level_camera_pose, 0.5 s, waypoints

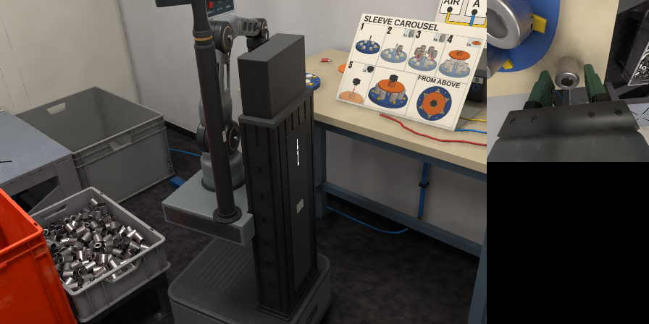R 0 656 1770, 0 100 0, -71 0 -71, 50. Base. Camera 1543, -5 50 87, 100 9 0
R500664692500600500429500429050 B500500500

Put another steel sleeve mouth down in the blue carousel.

R500664693500600500438500421010
